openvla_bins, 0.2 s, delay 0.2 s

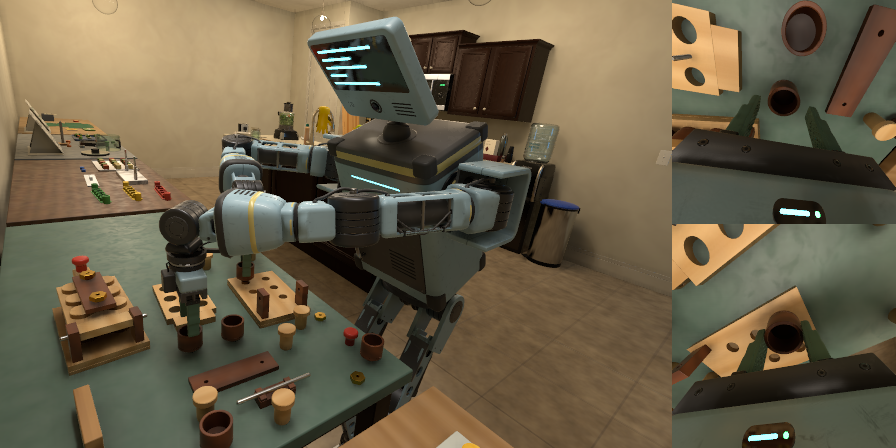R -247 119 987, -10 94 31, -32 -33 89, 46. L -295 193 728, -10 94 32, 54 32 -78, 64. Base. Camera 512, 10 -94 -31

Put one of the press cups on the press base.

128 131 129 128 128 128 84 128 128 128 128 128 128 148 128 128 128
